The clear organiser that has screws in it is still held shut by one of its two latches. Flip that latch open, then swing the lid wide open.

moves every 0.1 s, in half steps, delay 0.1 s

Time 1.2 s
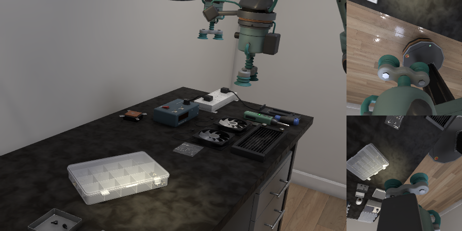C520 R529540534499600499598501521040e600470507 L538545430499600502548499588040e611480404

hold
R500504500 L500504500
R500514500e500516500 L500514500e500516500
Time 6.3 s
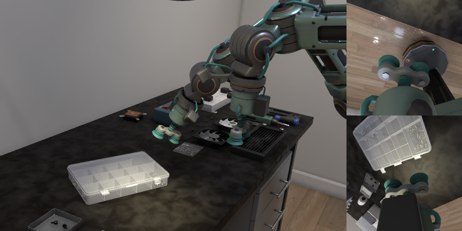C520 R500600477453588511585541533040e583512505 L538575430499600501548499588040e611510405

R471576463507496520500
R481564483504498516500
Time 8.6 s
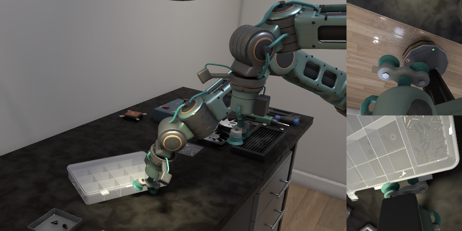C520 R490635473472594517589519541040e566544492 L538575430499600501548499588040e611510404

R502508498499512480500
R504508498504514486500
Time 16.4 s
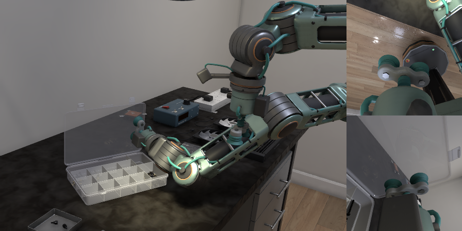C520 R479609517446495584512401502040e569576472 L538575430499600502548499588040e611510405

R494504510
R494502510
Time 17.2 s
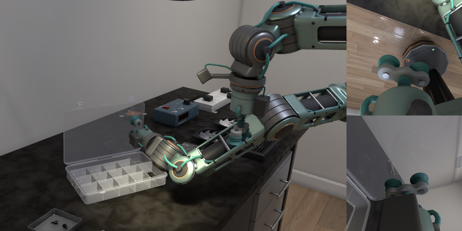C520 R477610520446495584505400498000e568577474 L538575430499600502548499588040e611510405

hold
R496502506492500494500
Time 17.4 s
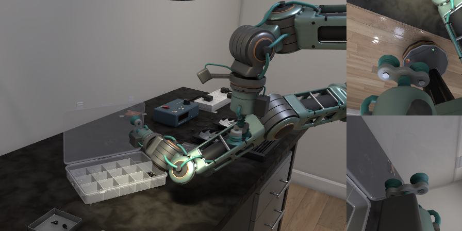C520 R477610520446495584506400498000e568577474 L538575430499600502548499588040e611510405

R492502514482500489500e489452518
R489504520473500483500e485430536
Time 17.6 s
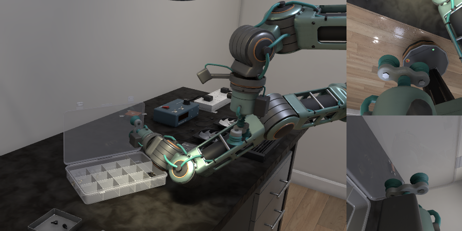C520 R477610520446498584504400500000e568576474 L538575430499600502548499588040e611510405

R487506522469500479500e479428549
R487510522467500479500
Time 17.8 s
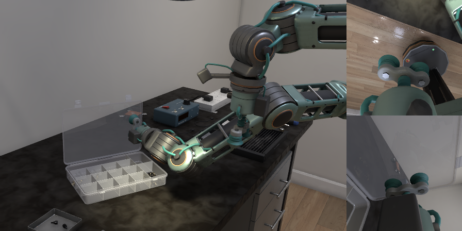C520 R476610522446509584498400509000e566569478 L538575430499600502548499588040e611510404

R485514524467500479500
R485516524467498477500
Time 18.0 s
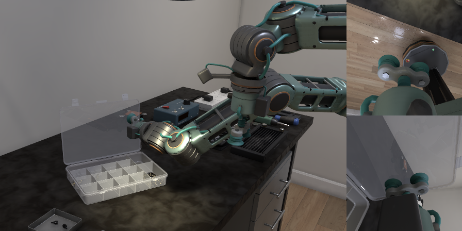C520 R474611524448522582491403521000e564562483 L538575429499600502548499588040e611510405

R485520524467498477500
R485522526467500479500
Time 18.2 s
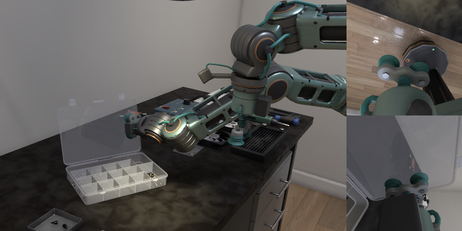C520 R473612526450536578484407533000e563556488 L538575429499600502548499588040e611510405

R485524528467500477500
R485526530467500477500
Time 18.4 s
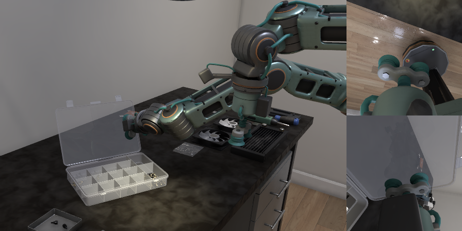C520 R472613528453549573477413543000e561553494 L539575428499600502548499588040e610510406

R487528528467500479500
R487532528469500479500
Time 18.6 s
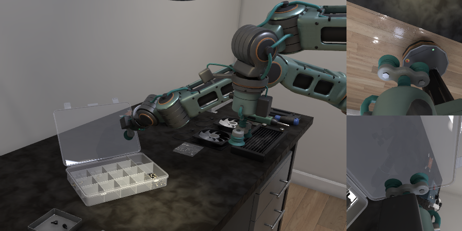C520 R470615530457561566470421554000e560551500 L539575429499600502548499588040e610511408

R485534524469500479500
R485538522469500479500
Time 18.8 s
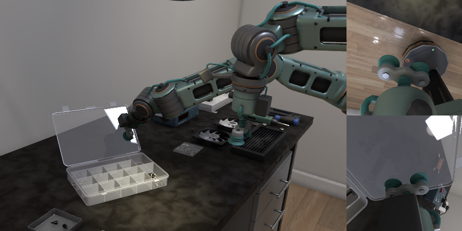C520 R469617532462572558464431563000e558551506 L539575429499600502548499588040e610511409

R487540520471500479500
R486544516471502481500
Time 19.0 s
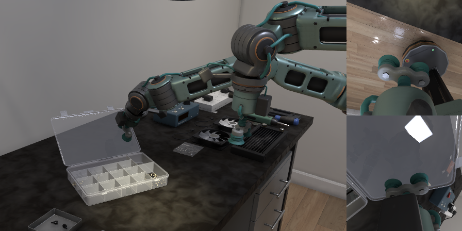C520 R468619535468582548458443571000e557554512 L539575430499600502548499588040e610511409

R488546512473502481500
R488540506478500485500
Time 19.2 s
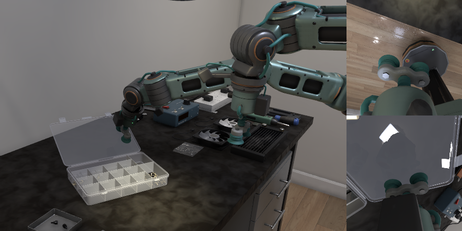C520 R467623537476590537454456577000e555559516 L538575430499600501548499588040e610511408

R492532500484500488500
R496516494
